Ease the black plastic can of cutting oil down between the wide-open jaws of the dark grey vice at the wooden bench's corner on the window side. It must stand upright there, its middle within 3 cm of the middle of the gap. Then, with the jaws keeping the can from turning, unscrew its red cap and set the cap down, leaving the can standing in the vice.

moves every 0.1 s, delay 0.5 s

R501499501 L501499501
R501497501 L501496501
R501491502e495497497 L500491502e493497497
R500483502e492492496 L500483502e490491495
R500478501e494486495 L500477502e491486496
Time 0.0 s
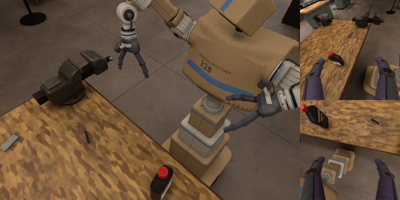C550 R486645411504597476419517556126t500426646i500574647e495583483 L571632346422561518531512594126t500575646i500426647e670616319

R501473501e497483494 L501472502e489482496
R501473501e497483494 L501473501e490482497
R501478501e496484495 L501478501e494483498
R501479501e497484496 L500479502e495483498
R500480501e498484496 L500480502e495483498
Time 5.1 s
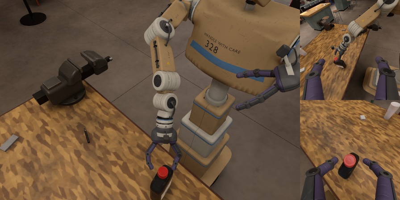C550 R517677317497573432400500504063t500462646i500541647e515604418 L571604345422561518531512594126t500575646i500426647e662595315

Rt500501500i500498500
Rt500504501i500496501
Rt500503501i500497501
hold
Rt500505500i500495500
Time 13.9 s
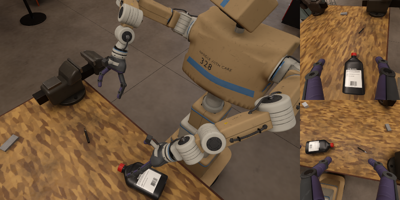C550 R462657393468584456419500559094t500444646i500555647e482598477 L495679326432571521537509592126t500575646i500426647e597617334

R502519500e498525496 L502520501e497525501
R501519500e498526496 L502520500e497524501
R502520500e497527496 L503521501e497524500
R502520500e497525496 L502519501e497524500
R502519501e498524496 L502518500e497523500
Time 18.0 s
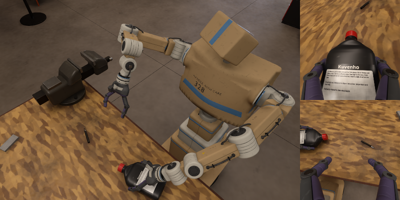C550 R462691393468584456419500559094t500444646i500555647e478640474 L490730328432571521537509592115t500567646i500436647e591664336

Lt500483502i500527502
hold
hold
hold
hold
hold
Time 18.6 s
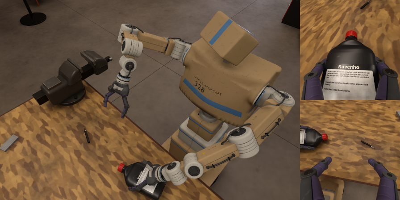C550 R462691393468584456419500559094t500444646i500555647e478640474 L490730328432571521537509592111t500565647i500438647e591663336

L502498500
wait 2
L503493500
L503487501501499500500
L503481502
L504477504501499500500
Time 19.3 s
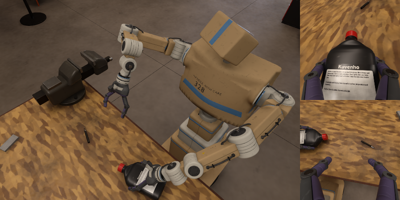C550 R462691393468584456419500559094t500444646i500555647e478640474 L490730328432571521537509592111t500566647i500438647e591664336

L505475505502499500500
L505476505502499499500
L506478506502499499500
L505480507
L505484505501499499500
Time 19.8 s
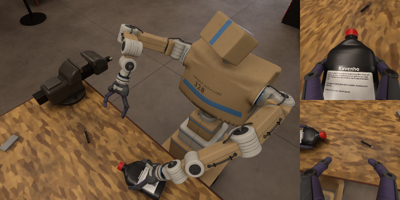C550 R462691393468584456419500559094t500444646i500555647e478640475 L491724328432571520536507593111t500566647i500438647e593658335

L504488503
L503493502501500500500
hold
hold
L505493504501500500500t500480502i500532501
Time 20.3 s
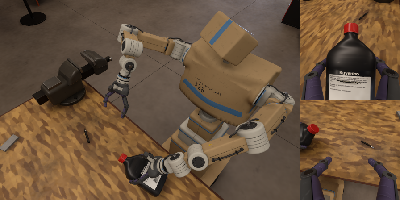C550 R462691393468584456419500559094t500444646i500555647e478640475 L492714331433571521534504594111t500566647i500438647e595650335

L507489507502500500500t500476502i500537500
L508485510503501500500t500476502i500538499
L508483512503501500500t500476502
L509482512504501501500i500539499
L510483513504501501500
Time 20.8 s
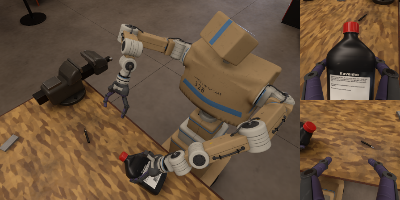C550 R462691393468584456419500559094t500444646i500555647e478640474 L493713332433571522534504594111t500565647i500438647e596650335

L510483513505502501500
L509485512506503501500
L508487509505503501500
L506490506503502501500
L504491503
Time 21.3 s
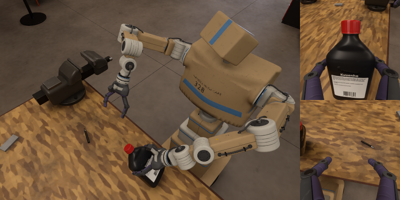C550 R462691393468584456419500559094t500444646i500555647e478640475 L496705338432568527535498594110t500565647i500438647e601643332

hold
L502498500
L502502500
L502503500
L503502500
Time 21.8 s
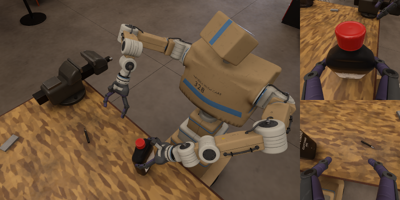C550 R462691393468584456419500559094t500444646i500555647e478640475 L499700343432565534539493592110t500565647i500438647e604642330

hold
hold
hold
hold
L504499500501500502500
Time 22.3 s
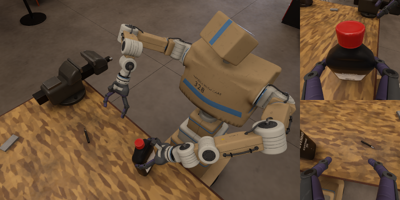C550 R462691393468584456419500559094t500444646i500555647e478640474 L499702343432565534539493592110t500565647i500438647e604643330

L507500499501500504500
L510500499501500505500
L511501499502500506500
L510502498502500506500
L510502498502501506500
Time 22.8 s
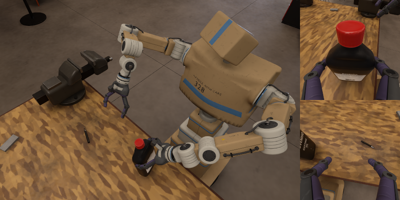C550 R462691393468584456419500559094t500444646i500555647e478640474 L499702343431564534539493592110t500565647i500438647e604643330

L508501499501500504500
L506500500501500503500
R501499501
hold
hold
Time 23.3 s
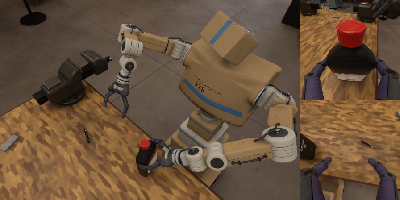C550 R462691393468584456419500559094t500444646i500555647e478640474 L503703342425555535540496592110t500566646i500439647e611645325

Lt500474503i500537500
L502497500500500500500
hold
hold
hold
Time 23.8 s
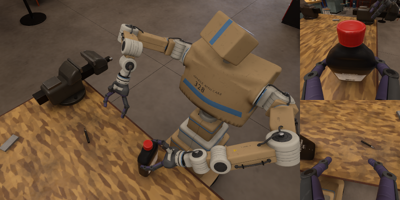C550 R462691393468584456419500559094t500444646i500555647e478640474 L505703342422552536540497592110t500566646i500439647e614647322

L502497500
hold
hold
hold
Lt500476502i500535500
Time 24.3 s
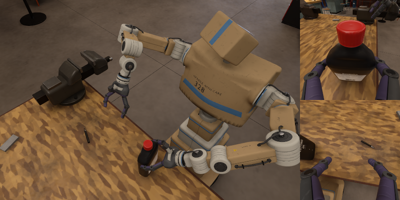C550 R462691393468584456419500559094t500444646i500555647e478640474 L505703342422552536540497592110t500566646i500439647e614647322

L502499501t500488502i500517502
Lt500501500i500499500
Lt500502500i500498500
Lt500504500i500496500
Lt500509499i500490500
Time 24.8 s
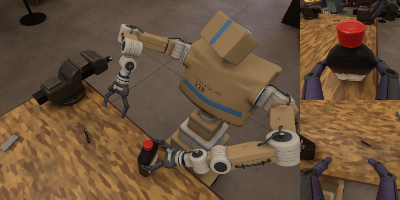C550 R462691393468584456419500559094t500444646i500555647e478640475 L505703342422552536540497592110t500566646i500439647e614646322

Li500490500
Lt500504500i500493500
hold
hold
Li500501500
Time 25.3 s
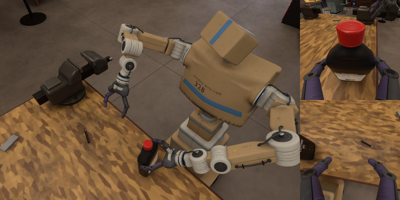C550 R462691393468584456419500559094t500444646i500555647e478640475 L505703342422552536540497592118t500569646i500435647e614647322

L505497498
L512495495
L521491491
L529487488
L534484486500498499500
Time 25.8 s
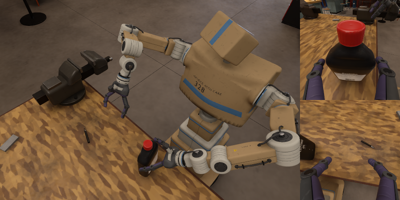C550 R462691393468584456419500559094t500444646i500555647e478640475 L505703342422552536540497592126t500575646i500425647e614647322

L536483486500496497500
L539480488499495496500
L543478488498492495500
L546477488498490494500e545486503
L546476488498490494500e544490505
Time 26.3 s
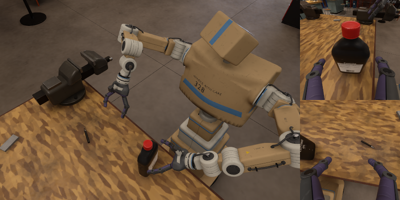C550 R462691393468584456419500559094t500444646i500555647e478640475 L515699337422552535539497592126t500575646i500426647e622644320

L545477487498491494500e541494506
L545477487498490493500e538497508
L543478488498490493500e533501507
L540479490498491494500e527504506
L531483492498493495500e518503504
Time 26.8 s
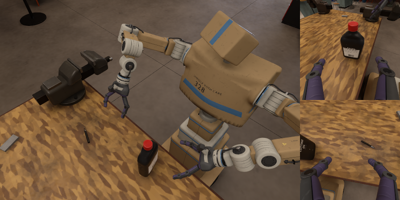C550 R462691393468584456419500559094t500444646i500555647e478640475 L538688329422558522525497597126t500575646i500426647e646635319

L522489494499495496500e510500504
L512493497
hold
hold
hold
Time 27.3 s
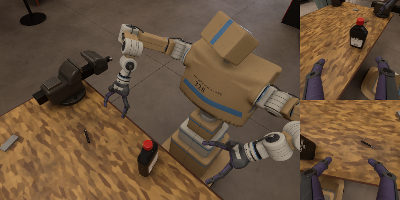C550 R462691393468584456419500559094t500444646i500555647e478640474 L560677322425566506507499600126t500575646i500426647e668635323

hold
hold
L499498502
hold
hold
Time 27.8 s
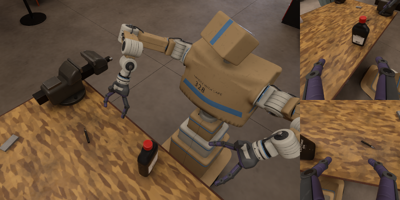C550 R462691393468584456419500559094t500444646i500555647e478640474 L565675321427568504504499600126t500575646i500426647e672636324

hold
R501498501
R501496501 L501496501
R501491501e500495497 L501491501e496499495
R501486501e499490498 L501486501e495496493
R500482501e500485498 L501483501e495490494
R500479502e501481499 L501479502e495486496
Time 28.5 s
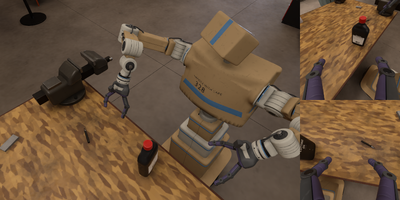C550 R462691393468584456419500559094t500444646i500555647e478640474 L564675321427568504504499600126t500575646i500426647e671635324

R501475502e502478499 L500474502e494483497
R501473501e502477498 L500472501e493483497
R501476501e501480498 L501477501e495483497
R501476501e501479498 L501477501e496482498
R500478501e501480498 L500478501e495483498
